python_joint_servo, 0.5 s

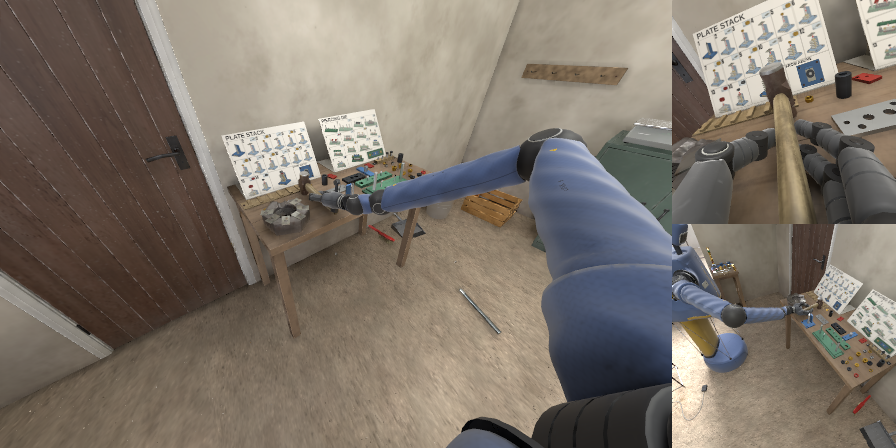R joints 97 44 -127 100 13 -27 -149, 1014 -152 843, 85 43 -30, 31 -88 -36, 11, tips 0 -18 176, 15 22 178, -15 9 178. Torso joints 549. Base. Head -14 38. Camera 141 -27 1377, 76 -19 -62, -24 -97 0
arm.servo_j([1.698, 0.770, -2.214, 1.749, 0.223, -0.464, -2.606])
arm.gripper.move(0.011)
arm.move_thumb(0.000, -0.018, 0.176)
arm.move_index(0.015, 0.022, 0.178)
arm.move_middle(-0.015, 0.009, 0.178)
torso.move(0.549)
base.move(0.000, 0.000, 0.000)
head.move(-0.243, 0.663)

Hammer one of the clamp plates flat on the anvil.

arm.servo_j([1.700, 0.771, -2.214, 1.753, 0.228, -0.468, -2.614])
arm.gripper.move(0.000)
arm.move_thumb(0.000, -0.005, 0.171)
arm.move_index(0.015, 0.007, 0.173)
arm.move_middle(-0.015, 0.000, 0.174)
